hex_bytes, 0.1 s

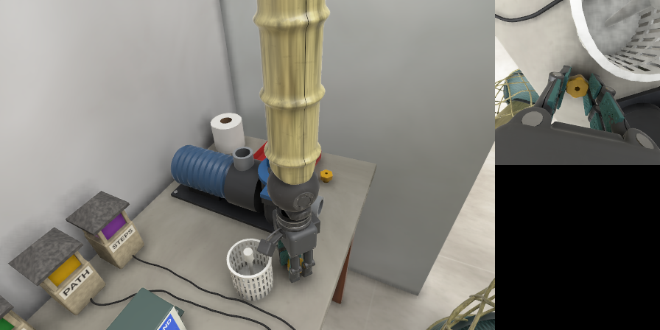R 41 569 363, 1 100 0, -37 0 93, 34. Base. Camera 596, -7 62 78, 99 11 0

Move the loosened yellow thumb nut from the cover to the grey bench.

800804807800800800B90800800800
